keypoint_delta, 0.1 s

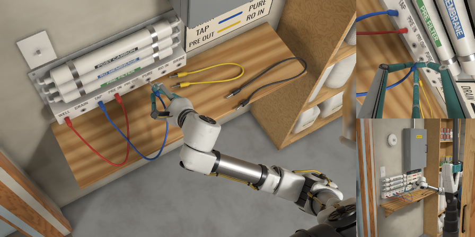R -64 1207 664, -44 56 70, 59 -41 69, 10, tips 0 -13 200, 7 3 198, -11 8 199. Base. Camera 2092, 0 90 43, 100 0 0

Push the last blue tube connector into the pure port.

R498503507507496506495504492t500505499i497499499m506496498 B500500500
